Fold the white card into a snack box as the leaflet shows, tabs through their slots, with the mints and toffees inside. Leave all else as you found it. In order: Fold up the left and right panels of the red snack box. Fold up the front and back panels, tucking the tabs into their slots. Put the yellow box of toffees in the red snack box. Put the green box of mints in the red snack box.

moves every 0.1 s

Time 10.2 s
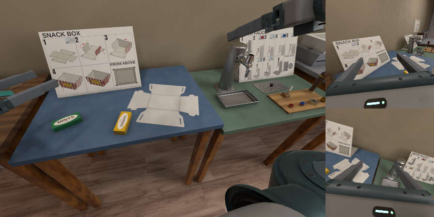C544 R566536369475552582594493533128e654537286 L404565352551507586586492449128e362616231

R500499499 L500499499
R500498498 L500498499
R500495498e500496502 L500495499e500496501
R500491498e500492502 L500491498e500492500
R499486499e500486502 L500486498e501487500
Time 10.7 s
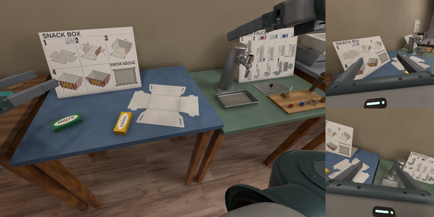C544 R566536369475552582594493533128e654537286 L404565352551507586586492449128e361616231

R499482499e500482501 L500481498e501483500
R499477499e500478501 L500477499e500478501
R500473498e499476503 L500473499e499475502
R500469498e498476506 L500469499e498472503
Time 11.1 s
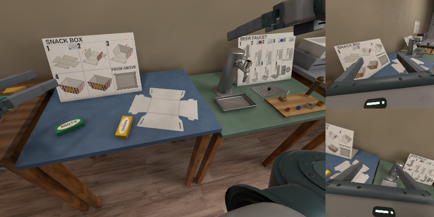C544 R566535369475552582594493533128e654537286 L404564352551507586586492449128e361616231

R500471498e499476505 L500471499e499474502
R500472499e499476504 L500472499e500474501
R500472499e499475503 L500473498e500475500
R500473499e500475502 L499474498e501476500
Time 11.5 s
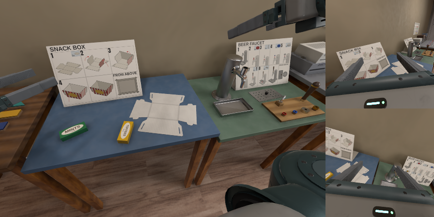C544 R566534369475552581594493534128e654536287 L404563352551507586586492449128e361614232

R500474499e500475501 L499475498e501476500
R500474498e500475501 L500474499e501475500
R500473498e500474501 L500473499e500474500
R500474498e500474501 L500473499e500474500
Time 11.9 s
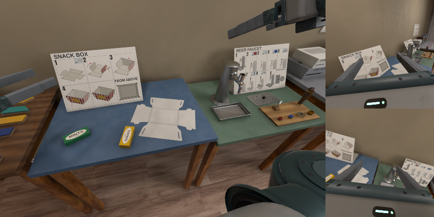C544 R566534369475552582594493533128e654537287 L404563352551507586586492449128e361615232

R500473499e500474502 L500473498e500474500
R500472499e499474502 L500472498e500474501
R500472499e499475503 L500473498e500475501
R500474498e499476502 L500474499e500476501
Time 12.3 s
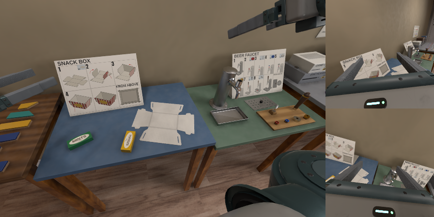C544 R566534369475552582594493533128e654536287 L404563352551507586586492449128e361614232

R500476498e500477501 L500477499e501477500
R500475498e500476501 L500475499e501476500
R500473498e500474502 L500474498e500475500
R500473498e499474502 L499473498e500474500
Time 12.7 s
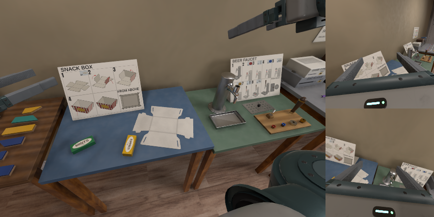C544 R566534369475552582594493533128e654537287 L404563352551507586586492449128e361615232

R500473499e499474502 L499473498e500474500
R499474499e500474501 L499474499e501475500
R499474499e500474501 L500474499e501475500
R500474498e500474501 L500474499e501475500
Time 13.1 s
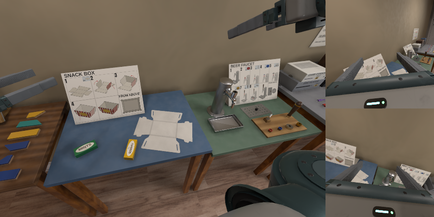C544 R566534369475552582594493533128e654537287 L404563352551507586586492449128e361615232

R500472498e500474502 L500472498e500474501
R500472498e499475502 L500473498e500474501
R500474498e499475502 L500474498e500475500
R500474498e499475502 L500474498e500475501
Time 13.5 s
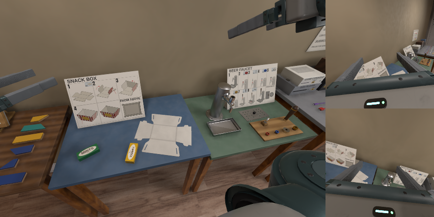C544 R566534369475552582594493533128e654537287 L404563352551507586586492449128e361615232

R500475498e500476501 L500475498e501476500
R500474498e500475502 L500474498e500475501
R500474498e500475502 L500474499e500475501
R500474498e499475502 L500474499e500475501
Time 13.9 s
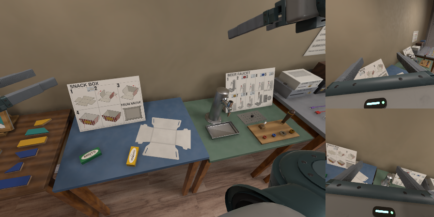C544 R566534368475552582594493533128e654537287 L404563352551507586586492449128e361615232

R500477499e500476500 L499477499e501477499
R499481499e501476498 L499481498e502479498
R499486498e501482498 L500486498e502485498
R499490497e500489500 L500490498e501490499
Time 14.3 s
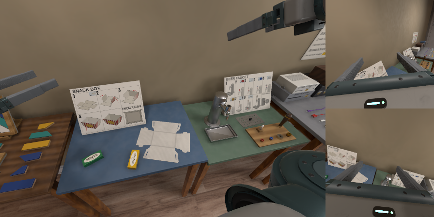C544 R566536369475552582594493533128e654537285 L404565352551507586586492449128e361616231

hold
hold
R500498499
hold
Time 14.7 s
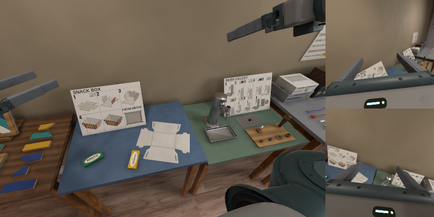C544 R566536368475552582594493533128e654537285 L404565352551507586586492449128e361616231

hold
hold
B500500499
B502502491
B505506479
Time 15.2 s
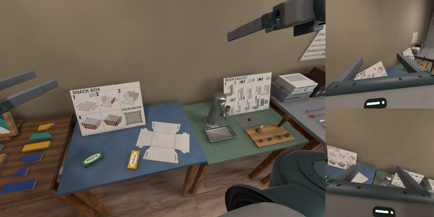C544 R566536369475552582594493533128e654537286 L404565352551507586586492449128e361616231

B508509465
B510512454
B513514443
B515516435
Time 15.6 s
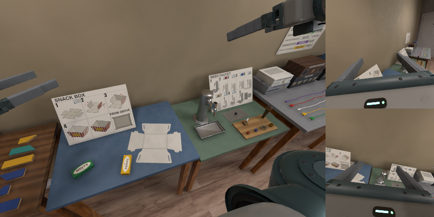C544 R566536369475552582594493533128e654537286 L404565352551507586586492449128e361616231

B517517428
B517518425
B518519424
B517518426
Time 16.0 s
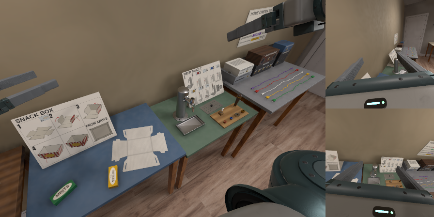C544 R566536369475552582594493533128e654537285 L404565352551507586586492449128e361616231

B516517430
B514515436
B513514445
B510511456
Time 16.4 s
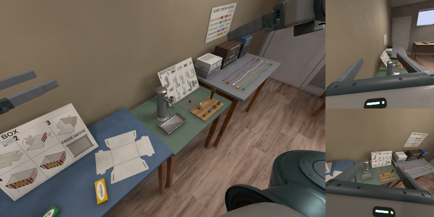C544 R566536368475552582594493533128e655537285 L404565352551507586586492449128e362616231

B507508468
L500499498 B504505481
hold
hold
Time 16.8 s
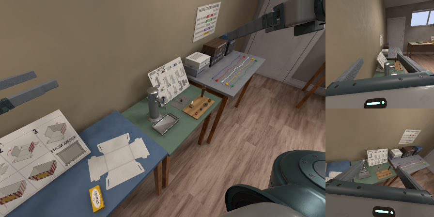C544 R566536368475552582594493533128e655537285 L404565352551507586586492449128e362616231

hold
hold
hold
hold
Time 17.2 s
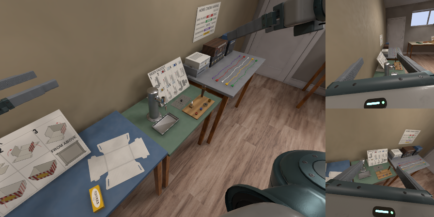C544 R566536369475552582594493533128e654537285 L404565352551507586586492449128e361616231

hold
hold
hold
R491511515498499500460 L502522502493499500460
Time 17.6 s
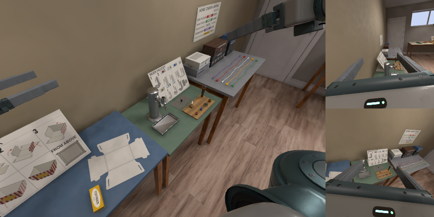C544 R566536369475552582594493533128e654537285 L404565352551507586586492449128e361616231

R482524531495498500460 L504546506486497500460
R474535543493498500460 L505564509480495500460
R472539545493498500500 L504568509479494500460
R472541540494498500500 L503567506479494501460
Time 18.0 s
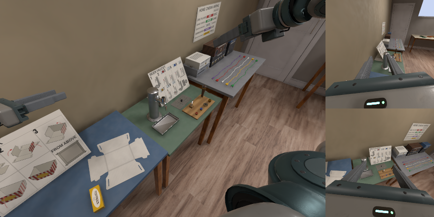C544 R559546382473558577593495536102e649542303 L406583355547524585588483456053e362617230

R472543535494499500460 L502567502479493501460
R472544530494499500460 L501566498479492501460
R470547527494499500460 L500567496479491501485
R469549525494499499460 L498567494479491502500
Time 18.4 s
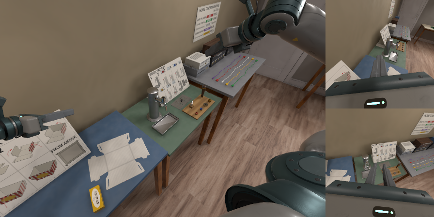C544 R547565395471565571592499538009e641553319 L406610355538548579592473472000e364620230

R469552523494499499478 L497567492479490503500
R468552520494499499500 L495567489480489503500
R468553516493500499500e470534530 L495566486480487503500
R468553511494500498500 L494565483480486504500
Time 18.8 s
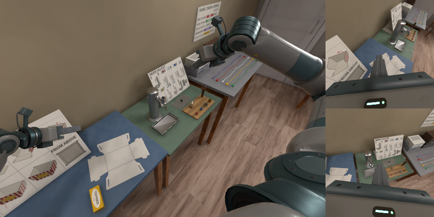C544 R538581402471570565592501539000e631566331 L405632352528565570595472489000e367623230

R468554508494500498500 L493563480480485505500
R468555505494499498500 L491563477481484506500
R467555503494499498500 L489562474481483507500
R467556499494499498500 L487560471482481509500
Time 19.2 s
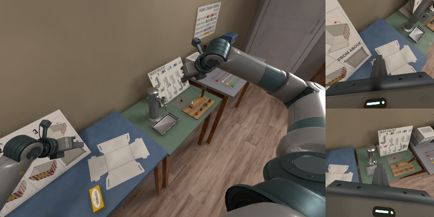C544 R525604405473577558592502540000e621578339 L402657344508583554596480517000e372628230

R467555496494499498500 L486558468483480510500
R467555493494499497500 L485554466484479511500
R467555490494499497500 L487550467487481511500
R467555487495499497500e469531509 L491545476491486508500
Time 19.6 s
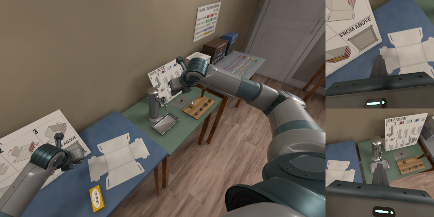C544 R513624403475582552591502541000e610590343 L397677333486591538591497542000e378634230

R468554485495499497500 L495539487
R467552482495499497500 L498525495
R467551479495499497500
R467551476495499498500
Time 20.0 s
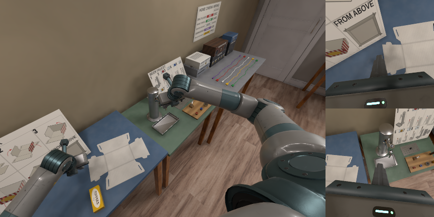C544 R502643397477586546591501542000e599600345 L396685331482592535589500546000e381637228

R468551474495499498500
R468549471495498497500
R468548469495498497500
R468546466495498497500
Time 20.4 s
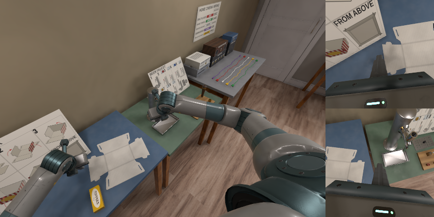C544 R490661387479589540590501544000e588611344 L396685331482592535589500546000e381637228

R469545465496498497500
R471543465496498497500
R474541468497499498500
R483540477498499499500
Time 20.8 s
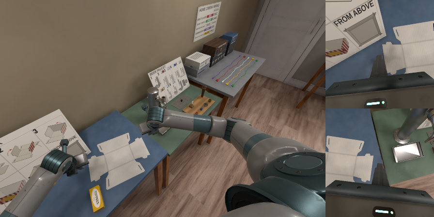C544 R481677376482592536589500545000e578621340 L397685331482592535589500545000e381637228

R491536487
R498525495
R499511498500500500500
hold
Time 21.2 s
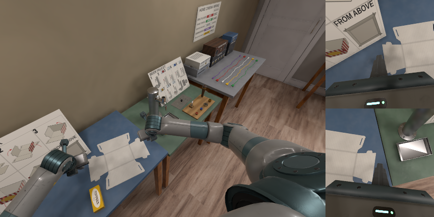C544 R479685374482592535589500546000e575626337 L396685331482592535589500545000e381637228

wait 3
R501499499
hold
R502498498 L501498499
R501498498
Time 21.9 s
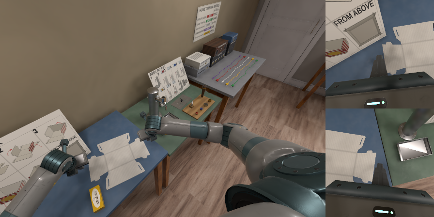C544 R479685374482592535589500546000e575626337 L396685331482592535589500545000e381637228

hold
hold
R498512501 L500511501
R497523503e494504497 L500523503
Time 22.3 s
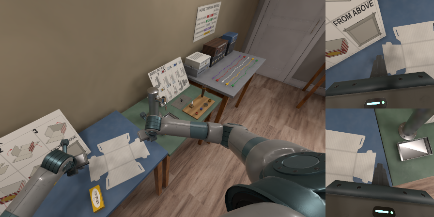C544 R479685374482592535589500546000e575626337 L397685332482592535589500545000e381637229

R497529502 L500529503
R498524502500500500500 L500525502
R499519500 L500519500
R500515500 L501515499
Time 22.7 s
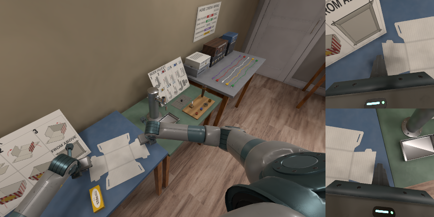C544 R478696375482592535589500546000e573628335 L396696333482592535589500546000e384639228

R501509499 L501509499
R500504499
hold
hold
R498501498 L503503500
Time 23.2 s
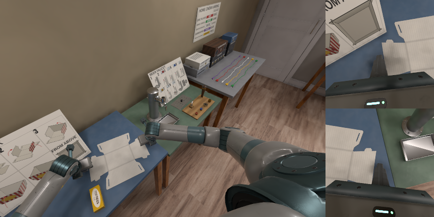C544 R478697375482592535589500546000e573629335 L396697333482592535589500546000e384640228

R495500496 L505501502
R493500495 L508501503
R491500494 L510501504
L509501503
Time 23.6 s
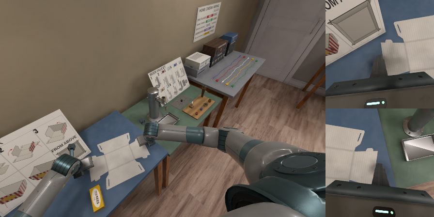C544 R477697374483592535589499546000e572630335 L398696334482592535589501546000e385640229

R496499497
R498497499 L504498501
R498493499 L504494502
R497487498 L505488502
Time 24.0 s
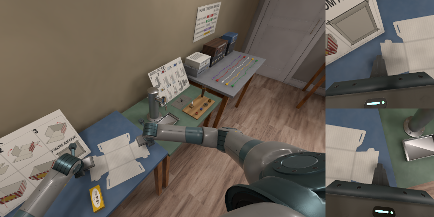C544 R476697374483592535589499545000e571630335 L398696334481592534589501546000e386640230

R496482497 L505482502
R494477495 L507478502
R492475494 L509476503
R489475493 L512475505
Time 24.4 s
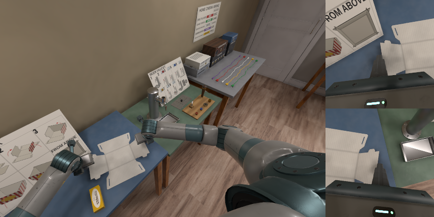C544 R475690373483592535589499545000e570628336 L399690334481592534589501546000e385639231

R489479493 L512478505e498494514
R495492497 L506492502e492491508
R503508501 L498508498e490493499
R510517504 L491517494
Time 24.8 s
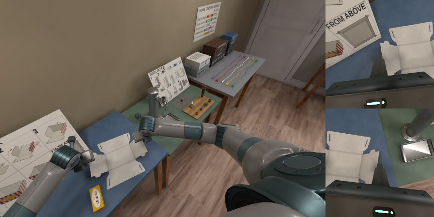C544 R473685372483592535589499545000e569627337 L401685335481592534589501546000e382636234

R512518505 L489518493
R510517504 L491517494
R508516503500500500500 L493516495
R504512501 L496512497
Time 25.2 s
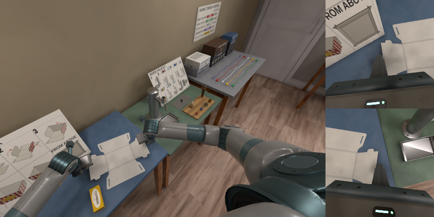C544 R477693374482592535589500546000e573628335 L398693333482592535589500545000e381637230

hold
hold
hold
hold
R498501498 L505501502
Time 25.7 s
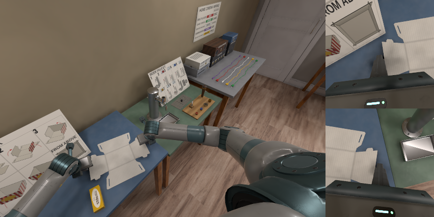C544 R477694374482592535589500546000e573629335 L397694333482592535589500545000e382637229

R496504497 L509503504
R496504497 L509503504
R498500498 L505500502
R497492498 L504492501500500500500
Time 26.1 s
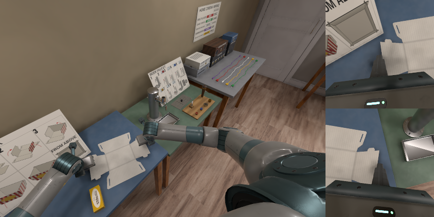C544 R476696374483592535589500546000e572629335 L399695334482592535589500546000e383638231

R495484497 L506484501
R492476495 L509476503
R488472493 L513472505
R484471491 L517472508
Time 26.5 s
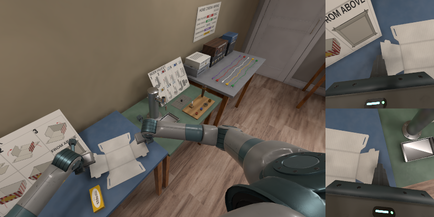C544 R475690373483592535589499546000e570628336 L401690335482592535589501546000e383636233

R481474489 L520474509
R478477487 L523477511e503493523
R475481486499500502500 L526481512501500498500e500489524
R472486485497500505500 L529487514503500495500e502492519
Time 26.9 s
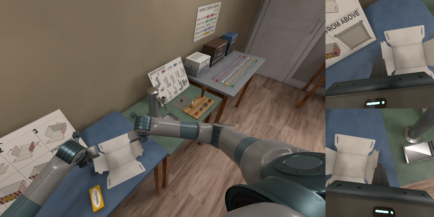C544 R467681369482592535589500546000e563628338 L408680339482592535589500546000e384634241

R470491484495500509500 L530492514505500490500
R471496484493500513500 L530497514506500486500
R472501483491499517500 L529501513508501483500
R474505485490499518500 L527505513508501482500
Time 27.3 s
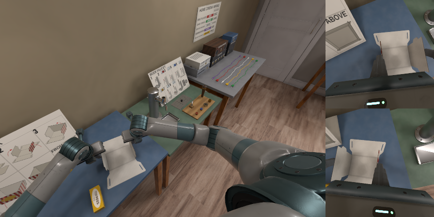C544 R457679364470591527588516545000e561630336 L419679344495591541588484545000e386635242

R477508487490499517500 L524508511508501482500
R485506492493500512500 L516507507505500487500
L507504503503500493500
R499501499499500502500
